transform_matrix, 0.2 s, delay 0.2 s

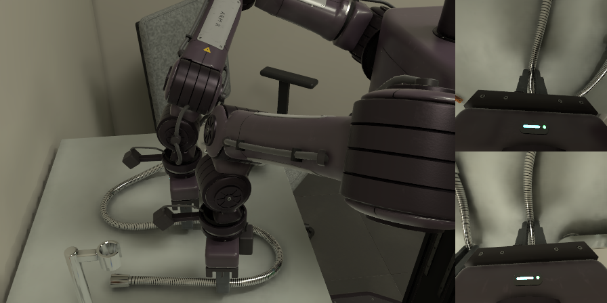R 477 -36 27, 0 0 -100, 1 -100 0, 12. L 424 118 29, 1 0 -100, -13 -99 0, 12. Camera 469 597 624, -9 -81 -57, -99 11 0
right matrix: 1.000 0.007 0.000 0.477 0.007 -1.000 0.000 -0.036 0.000 0.000 -1.000 0.027; gripper: 0.012
left matrix: 0.991 -0.132 0.007 0.424 -0.132 -0.991 0.003 0.118 0.007 -0.004 -1.000 0.029; gripper: 0.012

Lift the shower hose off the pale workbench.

right matrix: 1.000 -0.017 0.002 0.473 -0.017 -1.000 0.000 -0.054 0.002 0.000 -1.000 0.109; gripper: 0.000
left matrix: 0.997 -0.074 0.007 0.423 -0.074 -0.997 0.008 0.106 0.007 -0.008 -1.000 0.110; gripper: 0.000
